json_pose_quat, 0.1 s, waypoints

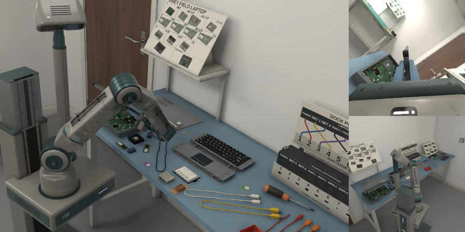R 64 421 143, -99 9 10, 13 52 84, 12. Base. Camera 1125 -801 1013, -49 73 -48, 80 59 8
{"arm": {"position": [0.064, 0.421, 0.143], "rotation": [0.632, 0.300, -0.601, -0.386], "gripper": 0.012}, "base": [0.000, 0.000, 0.000]}

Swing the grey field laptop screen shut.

{"arm": {"position": [0.067, 0.455, 0.180], "rotation": [0.689, 0.199, -0.623, -0.313], "gripper": 0.000}, "base": [0.000, 0.000, -0.001]}
